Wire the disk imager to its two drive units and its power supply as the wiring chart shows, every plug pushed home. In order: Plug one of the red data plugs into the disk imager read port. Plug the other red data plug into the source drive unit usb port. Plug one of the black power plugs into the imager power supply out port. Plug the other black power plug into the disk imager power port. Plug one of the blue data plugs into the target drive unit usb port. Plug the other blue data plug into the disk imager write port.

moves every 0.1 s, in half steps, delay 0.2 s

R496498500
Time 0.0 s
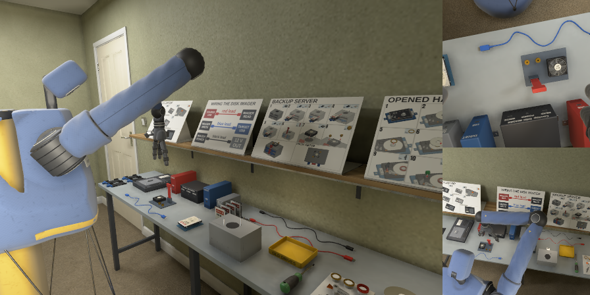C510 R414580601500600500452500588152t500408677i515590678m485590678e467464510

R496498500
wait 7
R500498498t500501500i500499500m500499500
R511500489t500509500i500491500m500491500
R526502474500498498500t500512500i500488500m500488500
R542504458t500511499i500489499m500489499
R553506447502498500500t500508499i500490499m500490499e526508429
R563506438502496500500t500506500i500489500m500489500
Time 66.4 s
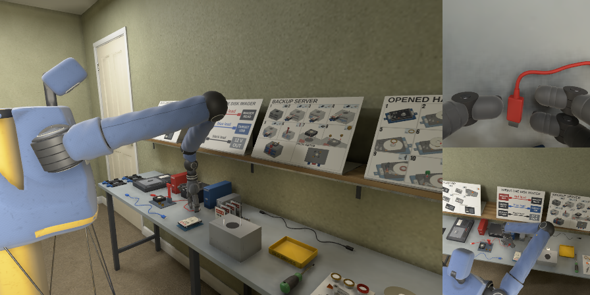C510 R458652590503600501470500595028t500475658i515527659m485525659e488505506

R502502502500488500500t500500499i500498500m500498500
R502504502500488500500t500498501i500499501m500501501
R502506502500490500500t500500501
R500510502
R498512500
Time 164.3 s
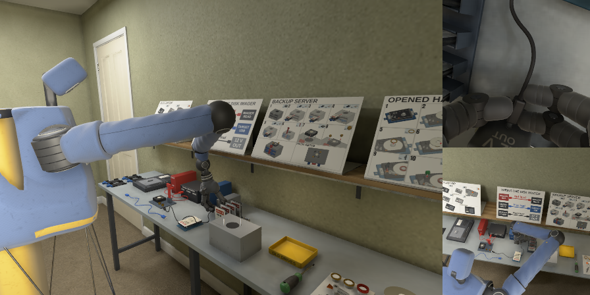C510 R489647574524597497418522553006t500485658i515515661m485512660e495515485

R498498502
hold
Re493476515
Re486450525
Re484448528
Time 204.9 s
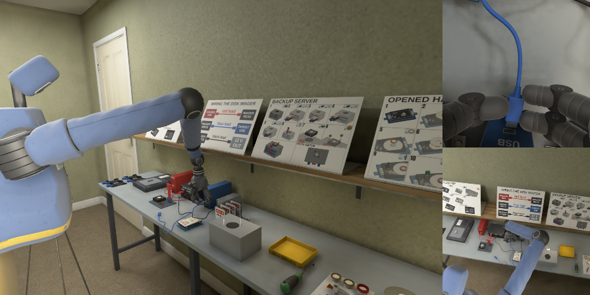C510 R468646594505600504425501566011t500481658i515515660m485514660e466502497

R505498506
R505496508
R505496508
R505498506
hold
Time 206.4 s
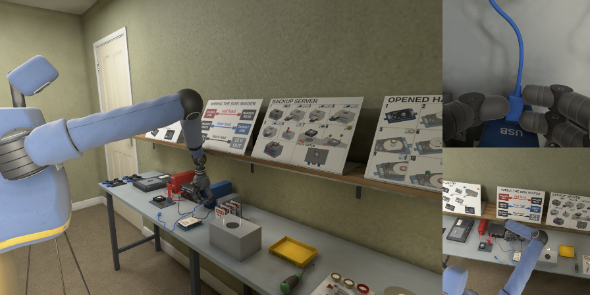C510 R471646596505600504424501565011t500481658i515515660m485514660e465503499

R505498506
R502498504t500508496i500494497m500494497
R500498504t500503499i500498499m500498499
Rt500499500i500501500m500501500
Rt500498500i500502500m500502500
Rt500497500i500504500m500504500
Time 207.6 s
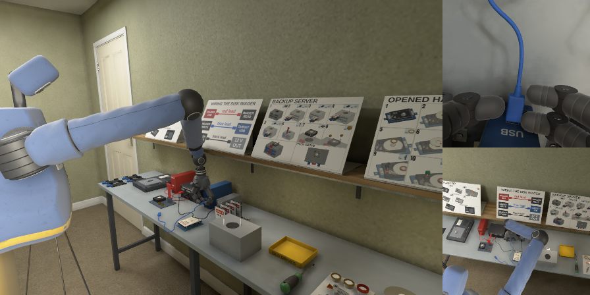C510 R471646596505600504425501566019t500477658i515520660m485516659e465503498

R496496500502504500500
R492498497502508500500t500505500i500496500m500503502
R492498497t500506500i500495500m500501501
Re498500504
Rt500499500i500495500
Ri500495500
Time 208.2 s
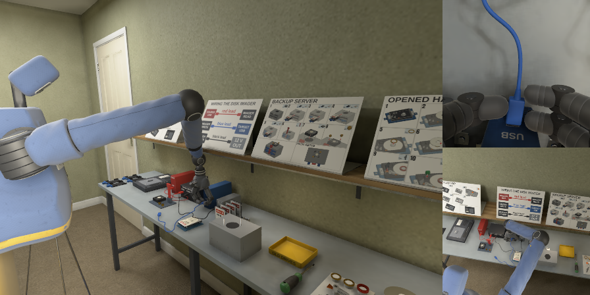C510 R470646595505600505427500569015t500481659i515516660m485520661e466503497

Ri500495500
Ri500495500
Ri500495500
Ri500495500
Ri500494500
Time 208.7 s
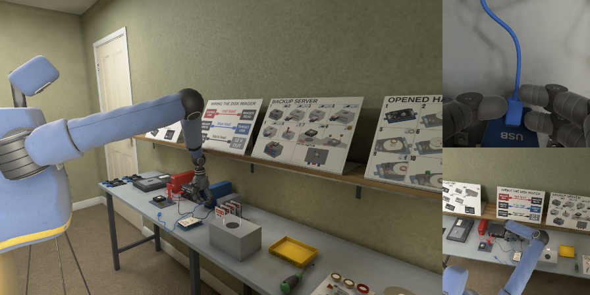C510 R470646595505600505427500569014t500479659i515511660m485520661e466502497

Ri500494499
Rt500504499i500497498m500498499
Rt500508497i500495496m500494498
Rt500512494i500491494m500491496
hold
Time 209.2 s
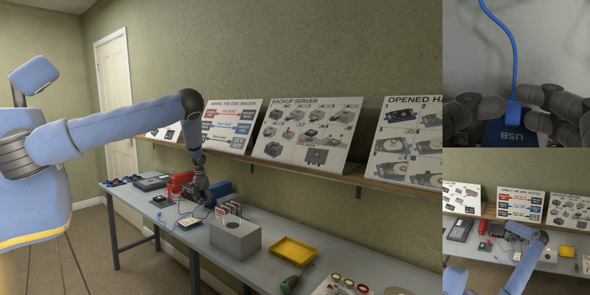C510 R470646595505600505427500569012t500479659i515508661m485519660e466502497

R500498504t500508496i500492496m500495498
R505498506
R507498507t500508496i500493496
R507498509t500510496i500491496m500493497
R507498509t500511495i500490495m500492496
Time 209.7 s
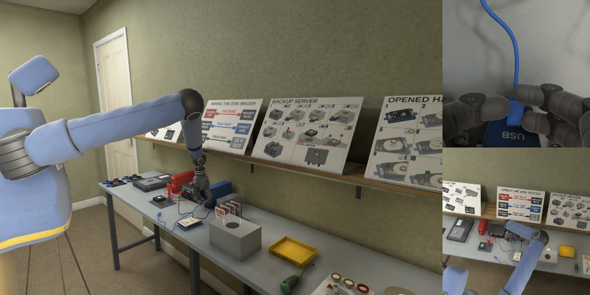C510 R471646595505600505427500569007t500482658i515506660m485516659e466503497

hold
hold
R507496509
hold
R509496509
hold
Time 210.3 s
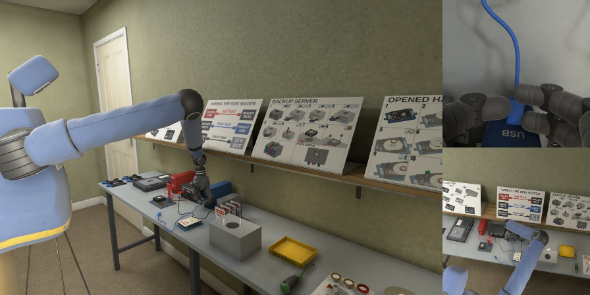C510 R471646595505600505427500568006t500483658i515507660m485516659e466503498

hold
R505496506
R500496504m500492497
R500494504t500506497i500496497m500495498
R500492504t500499500i500507499m500501500
Rt500494501i500514499m500505500
R500490504t500498501i500510500m500501500
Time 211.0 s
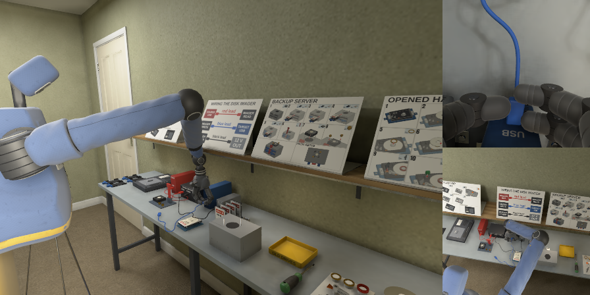C510 R471646595505600505427500568007t500483658i515507660m485516660e466503497

R494478499t500492501i500515501m500508500
R485462493500498498500t500494500m500509500
R465450489500486498500i500506500m500508500e493460489
R444448485498472500500i500501500m500502500e487452493
R430460482496458498500i500499500e486456497
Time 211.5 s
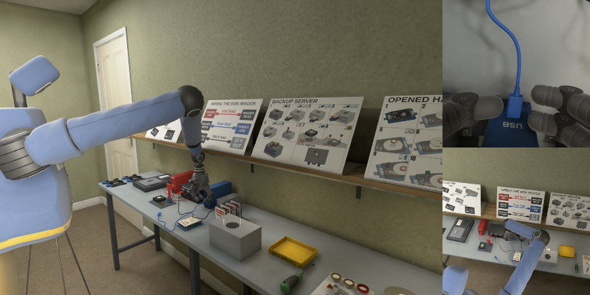C510 R469640594506600505426501567029t500474659i515526660m485525660e465500496

R418478481496446498500e484466505
R414494482494442501500m500499500e485474511
R412504480494442501500e486480517
R414508480496442500500e486482519
R414508478496440502500e486484519
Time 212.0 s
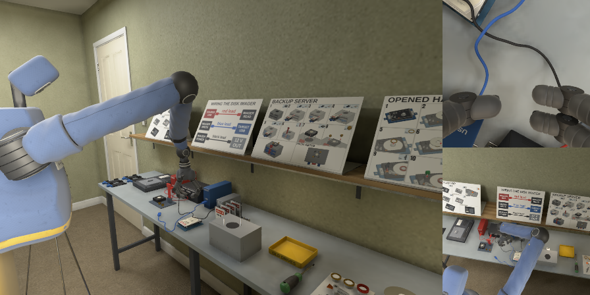C510 R448634589505600504404503526030t500473659i515525660m485525660e461487495

R412508478494442503500
R414508478494442503500
R414508478496442502500e484490526
R418508479496444502500e481488530
R424508481496450502500e482492528
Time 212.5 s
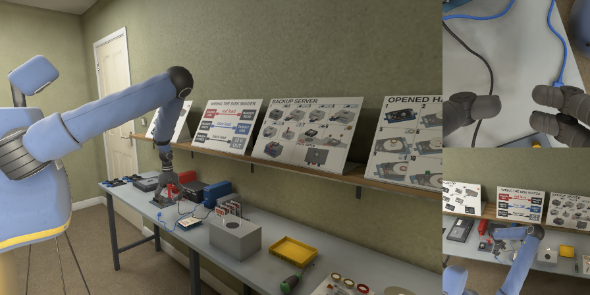C510 R425636582502600502405503470030t500473659i515525660m485525660e456482501

R436506484498458502500e488496521
R453504488498468502500
R467502493498480502500
R482500496500490502500
hold
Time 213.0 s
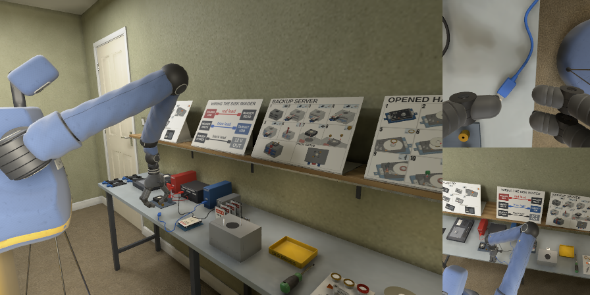C510 R408638577500600500424500434030t500473659i515525660m485525660e451478509

R498498500
hold
hold
R500500504500510500500
R505504506500522500500
R507508509500534500500
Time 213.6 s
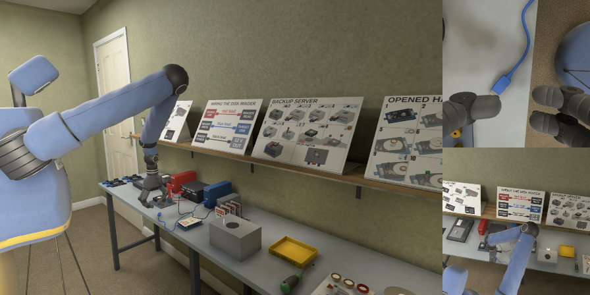C510 R406639577499600501426500433030t500473659i515525660m485525660e451479509

R509510511502544500500e514524497
R509510513502544500500e514524495
R507510511502540500500e514522495
R505506508502532500500
R505502506502522500500
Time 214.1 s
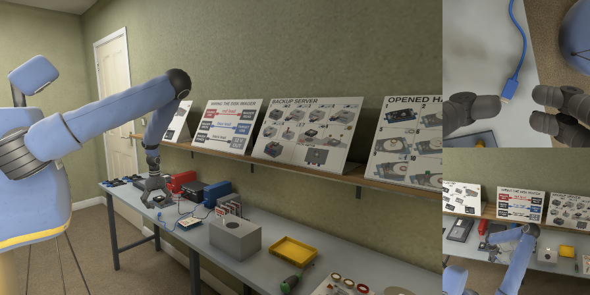C510 R409641580499600502408500460030t500473659i515525660m485525660e454484508

R500500504502510500500
hold
R498498500500500500500
hold
R498502500
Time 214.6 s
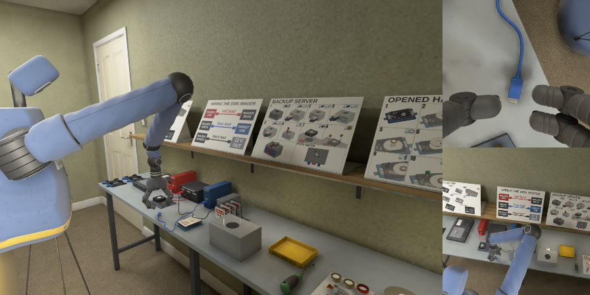C510 R410643581500600503403500477030t500473659i515525660m485525660e455487507

R498514500
R498530500
R500536500
R500536498e503528514
R498530498e503524512
R498522500
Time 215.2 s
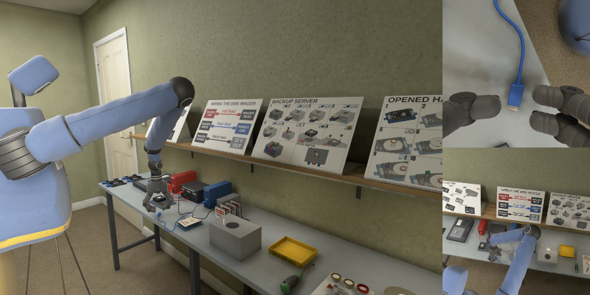C510 R411648581499600503403500477030t500473659i515525660m485525660e457492509

R498518500
R498516500
R498510500
Rt500504500i500496501m500495500
Rt500504501
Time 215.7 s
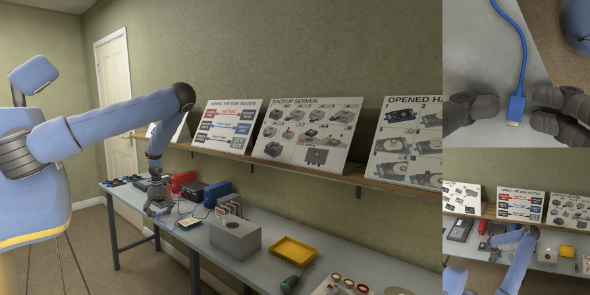C510 R411655580499600503403500477029t500473658i515525659m485525660e457496511

hold
Rt500503501i500497502m500496501
Ri500497502m500496501
Rt500503501i500497502m500496501
R498508500t500503501i500497502m500496501
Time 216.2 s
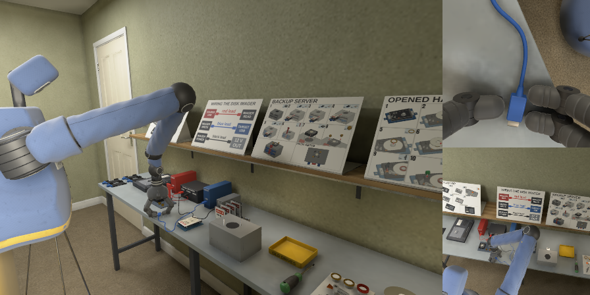C510 R411655581500600503403500477021t500477658i515521658m485520659e457496511

Rt500503500i500496501m500495500
Rt500503500m500495500
Rt500499500i500501501m500500501
Rt500502499i500499500m500499499
Rt500504498i500497499m500497498
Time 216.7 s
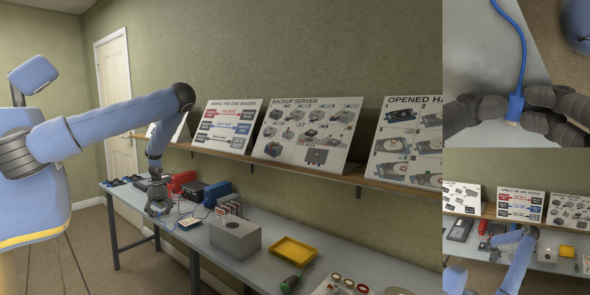C510 R411655581499600503403500477013t500480658i515517659m485514660e457496511

Rt500507498i500496499m500495498
Rt500506498
Rt500506498i500495499
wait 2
Rt500503499i500497500m500497499
Rt500499500i500499500m500499500
Rt500498500i500501500m500502500
Rt500497500i500503500m500503500
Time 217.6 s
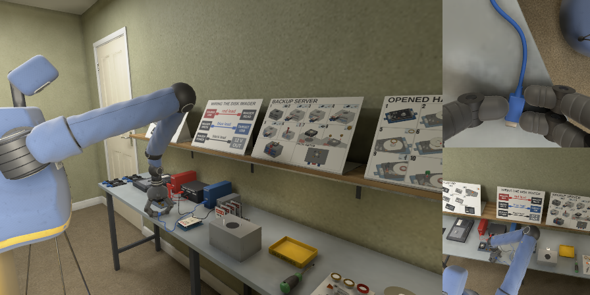C510 R411655581499600503403500477012t500481657i515517658m485514659e457496511

Rt500496501i500505501m500505501
Rt500493502i500508502m500510501
Rt500492503i500510503m500512502
Rt500492504i500510504m500512503
Rt500493504i500510505m500509503
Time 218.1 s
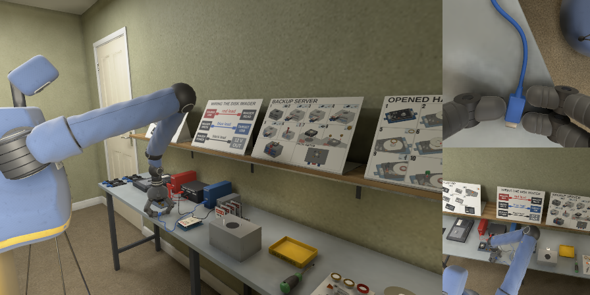C510 R411655581499600503403500477020t500477656i515520657m485519658e458497511

Rm500507503
R498500500i500508504
R496488498t500495503i500508504
R496482498t500501501i500502502m500501500
Rt500507498i500495498m500496498
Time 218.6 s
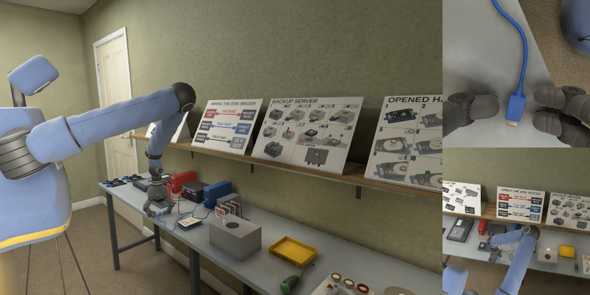C510 R411654581499600503403500477035t500471659i515528660m485529661e457496511

Rt500510496i500491497m500493497
Rt500501499i500496499m500497500
Rt500499500m500499500
R498502500500502500500t500496502m500500501
R500508500500506500500t500499500i500498500m500498500
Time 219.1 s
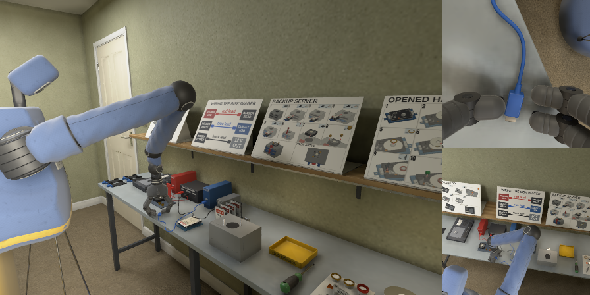C510 R411652580499600503403500477026t500476657i515524659m485525659e457495510

R502512500498506500500t500499500i500501500m500499500
R500514500i500501500
R498510500
Rt500504501i500497502m500496501
Ri500497502
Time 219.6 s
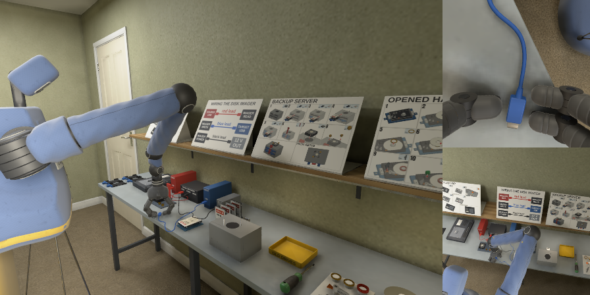C510 R411655580499600502402500480028t500474657i515524659m485524659e458497511

Rm500496501
Rt500503501i500496501m500496500
Ri500496501m500496500
Rt500502501m500496501
R496508500t500503501i500497501m500496501
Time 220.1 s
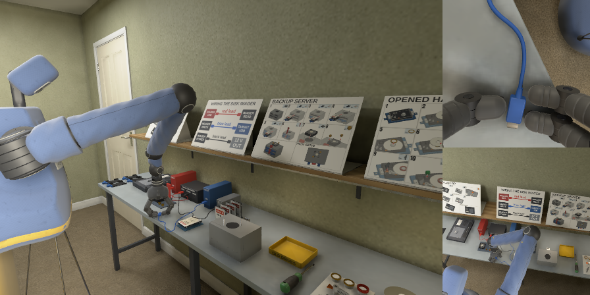C510 R411655580499600502402500480019t500478658i515520659m485519659e458497511

Ri500497502m500496501
Rt500503501i500497501m500495500
Rt500498501i500496501m500501500
Ri500499501
R498508500t500502499i500499500m500498499
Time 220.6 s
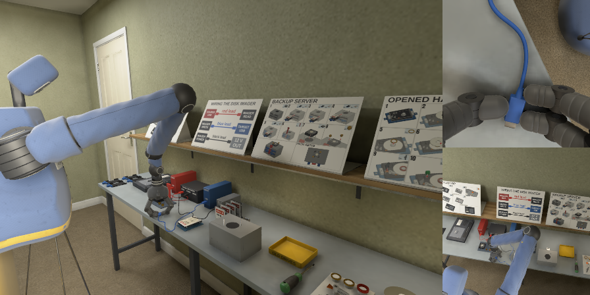C510 R411655580499600502402500480012t500481658i515516659m485515660e458497511

Rt500505498i500498499m500495498
Rt500507498i500496499m500493498
hold
Rt500506498
hold
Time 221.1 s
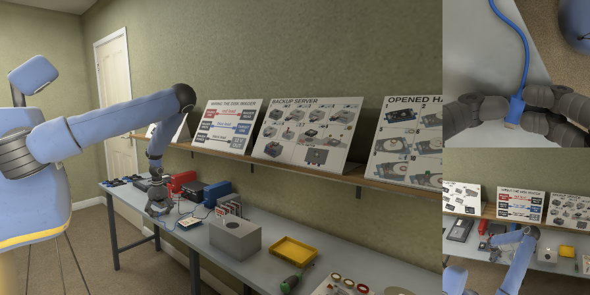C510 R411655580499600502402500480011t500482657i515515658m485514659e458497511

Rt500507498i500496499
hold
R498504500
R498498500e498496500
R498486500500502500500e496488498
R498466502t500507497i500495498m500492497
R502450504500504500500t500506497m500493497
R509440507500508500500t500505498i500496499m500494498
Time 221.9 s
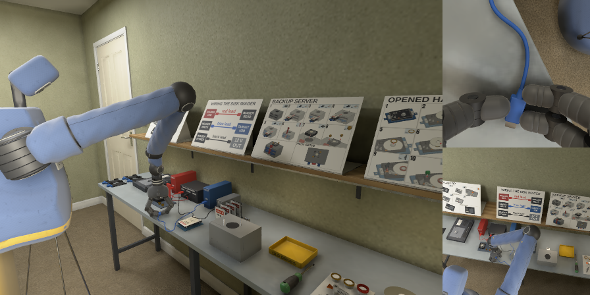C510 R411653580499600503402500481010t500482658i515515659m485515660e457495511

R517434510500514498500e496462476
R532444521500524498500e496468480
R553456533500536500500e502486482
R568474540500544500500m500494497e507504489
R577490547502548498500t500506497i500496498e508518499
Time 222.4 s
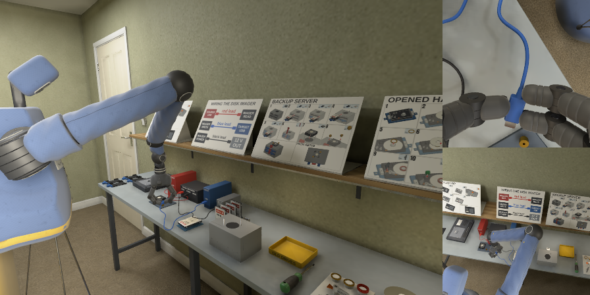C510 R417637584501600503400501497010t500482659i515515659m485514660e456485505

R573502555502546498500t500507497i500495498m500493497e507532513
R566510560502544498500t500508496i500494498m500492497e504538524
R558518563502540496500e499538534
R548524562504534496500m500492496
R535528555504526496500i500494497m500491496
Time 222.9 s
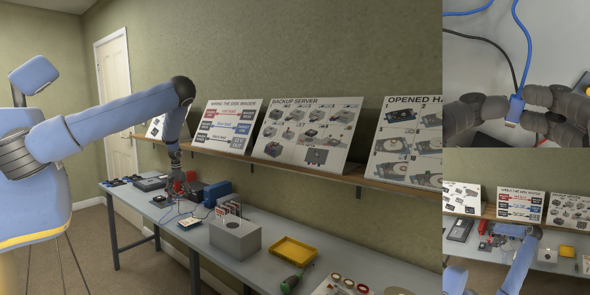C510 R438637599502600504408501539010t500482659i515514660m485514661e458490506

R528530546502518498500
R519526534502510498500
R512520523502506498500
R503510512m500492496
R498502504t500506497i500496498m500493497
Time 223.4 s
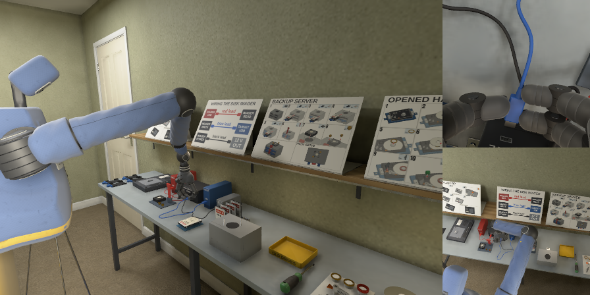C510 R447645612504600504417501556010t500482659i515514660m485514661e457501515

hold
hold
R503496508500500500500
R509494515
R511494513498502502500e493504515
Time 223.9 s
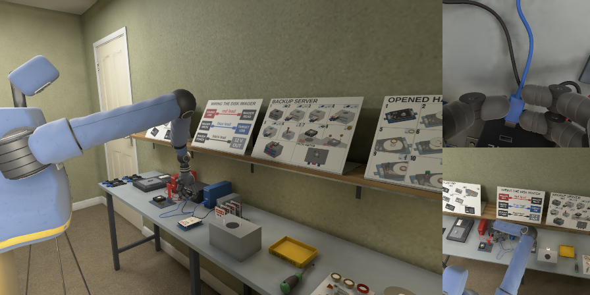C510 R447646613505600505418501557010t500482659i515514660m485514661e457502516

R507496509
R505498508
R507498505
R507498505
R507498507t500507497
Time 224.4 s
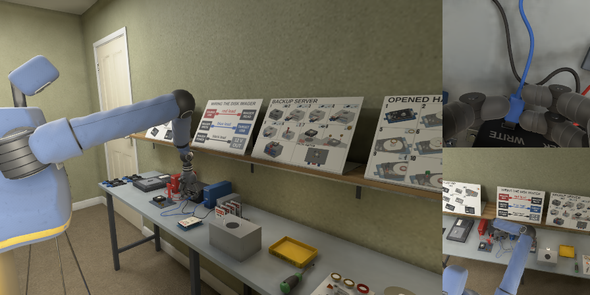C510 R450645616504600504418501557010t500482659i515514660m485514661e455502518

Rt500508496i500495498m500492496
hold
Rt500509495i500494497m500491496
hold
R503498506t500510494i500493496m500490495
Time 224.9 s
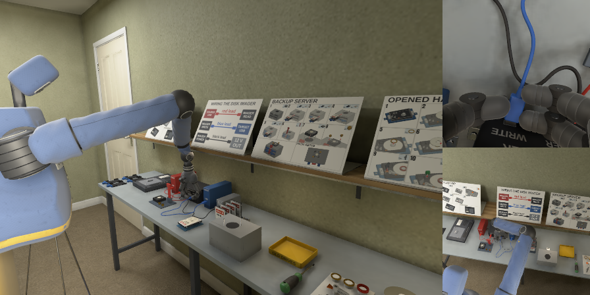C510 R451645616504600504418501557010t500482659i515514660m485514661e455503519

R507498509t500511494i500492496m500489495
R511498513m500489494
R511498513
Rt500512493i500492496
hold
hold
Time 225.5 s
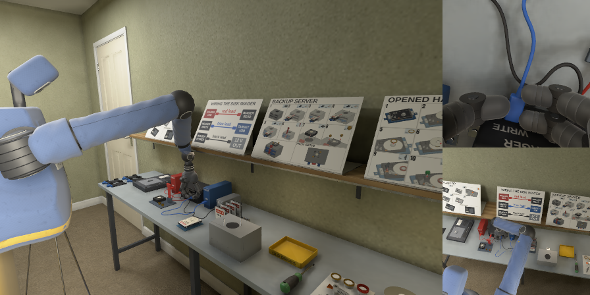C510 R452645617504600504418501557010t500482659i515514659m485514661e455503520

R507498507
R507496509
R507496509500500498500
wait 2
R503496506
R500496502
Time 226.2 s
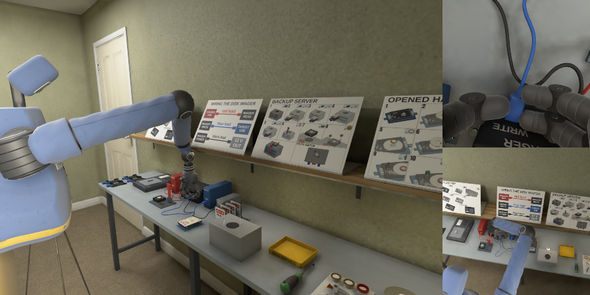C510 R452645617504600504418501557010t500482659i515514659m485514661e455503520

R498494502t500508495i500496498m500493496
Rt500500498i500503500m500502498
R498492504t500495500i500507501m500507499
R498490502t500498500i500505501m500505499
R494480499t500492500i500510501m500510500
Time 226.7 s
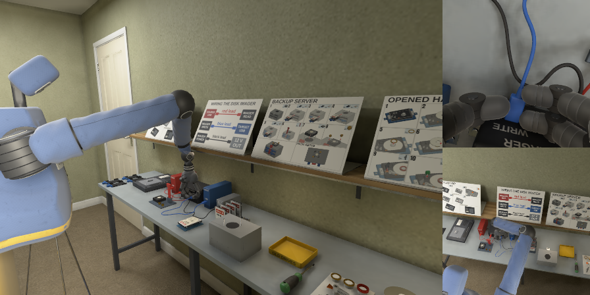C510 R452645617504600504418502557012t500481658i515515659m485515660e455503519

R487466491t500494500i500507500m500510500
R474452476500504500500i500505500m500506500e502468478
R462446463500508502500t500499500i500501500m500501500e505462467
R451448450500510502500e508464459
R442452441500512500500t500497500i500503500m500502500e510468457
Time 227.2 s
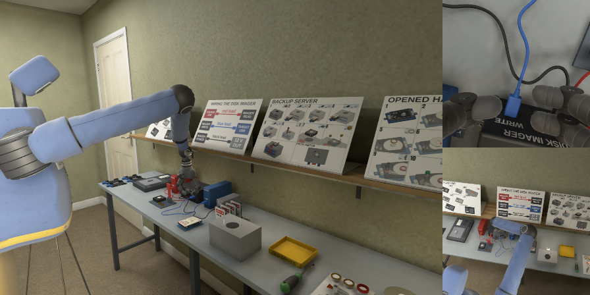C510 R448637613505600504419501559030t500473658i515525660m485527660e455498516

R438456439498510500500t500490502i500512504m500511504e510470457
R436454438498510502500t500487509i500520516m500519516e508470457
R436456440498510502500t500478517i500524517m500523517e506472459
R436456438498508502500t500472515i500526512m500526512e504470459
R436458440498508502500t500475508i500520504m500520504e500468462
